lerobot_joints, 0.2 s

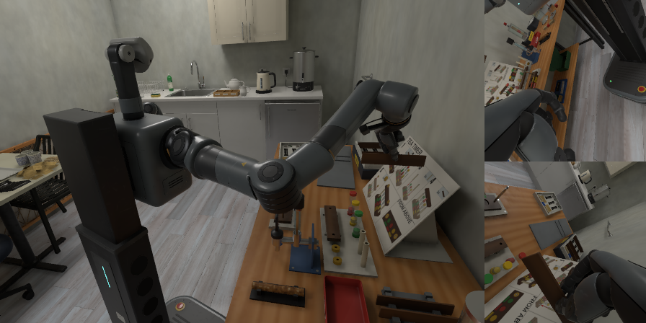R joints -38 81 61 92 99 -74 -51, 404 -678 327, 19 -34 -92, 87 49 0, 0, tips 16 39 123, 24 55 125, 6 54 124, -13 42 57. L joints -9 76 15 139 105 -78 -73, 395 257 174, 34 4 -94, 33 93 15, 25, tips 18 -18 107, 27 -75 109, 6 -44 75, -13 -40 67. Torso joints 641. Base. Camera -440 -739 662, 75 53 -41, 55 -83 -6
{"right_j1.pos": -37.8, "right_j2.pos": 80.6, "right_j3.pos": 61.2, "right_j4.pos": 92.3, "right_j5.pos": 98.5, "right_j6.pos": -74.4, "right_j7.pos": -51.1, "right_grip.pos": 0, "right_thumb_x.pos": 16.5, "right_thumb_y.pos": 38.8, "right_thumb_z.pos": 123.1, "right_index_x.pos": 24.2, "right_index_y.pos": 54.8, "right_index_z.pos": 124.9, "right_middle_x.pos": 5.6, "right_middle_y.pos": 54.0, "right_middle_z.pos": 124.1, "right_ring_x.pos": -13.5, "right_ring_y.pos": 42.1, "right_ring_z.pos": 57.1, "left_j1.pos": -9.2, "left_j2.pos": 76.2, "left_j3.pos": 14.5, "left_j4.pos": 139.0, "left_j5.pos": 105.4, "left_j6.pos": -78.2, "left_j7.pos": -73.3, "left_grip.pos": 26, "left_thumb_x.pos": 17.6, "left_thumb_y.pos": -17.9, "left_thumb_z.pos": 107.1, "left_index_x.pos": 26.6, "left_index_y.pos": -75.3, "left_index_z.pos": 109.1, "left_middle_x.pos": 5.6, "left_middle_y.pos": -44.0, "left_middle_z.pos": 75.1, "left_ring_x.pos": -13.1, "left_ring_y.pos": -40.3, "left_ring_z.pos": 66.9, "t1.pos": 641.4, "forward.pos": 0.0, "left.pos": 0.0, "turn_left.pos": 0.0}

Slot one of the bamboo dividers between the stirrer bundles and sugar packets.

{"right_j1.pos": -36.0, "right_j2.pos": 83.2, "right_j3.pos": 59.2, "right_j4.pos": 90.0, "right_j5.pos": 99.6, "right_j6.pos": -73.6, "right_j7.pos": -51.2, "right_grip.pos": 0, "right_thumb_x.pos": 19.7, "right_thumb_y.pos": 62.6, "right_thumb_z.pos": 112.7, "right_index_x.pos": 23.2, "right_index_y.pos": 40.3, "right_index_z.pos": 118.9, "right_middle_x.pos": 5.6, "right_middle_y.pos": 42.5, "right_middle_z.pos": 118.2, "right_ring_x.pos": -13.2, "right_ring_y.pos": 41.3, "right_ring_z.pos": 57.5, "left_j1.pos": -9.5, "left_j2.pos": 76.1, "left_j3.pos": 14.8, "left_j4.pos": 139.2, "left_j5.pos": 105.4, "left_j6.pos": -78.3, "left_j7.pos": -73.3, "left_grip.pos": 26, "left_thumb_x.pos": 17.6, "left_thumb_y.pos": -18.2, "left_thumb_z.pos": 107.1, "left_index_x.pos": 26.6, "left_index_y.pos": -75.3, "left_index_z.pos": 109.1, "left_middle_x.pos": 5.6, "left_middle_y.pos": -44.1, "left_middle_z.pos": 74.7, "left_ring_x.pos": -13.1, "left_ring_y.pos": -40.3, "left_ring_z.pos": 67.2, "t1.pos": 641.4, "forward.pos": 0.0, "left.pos": 0.0, "turn_left.pos": 0.0}
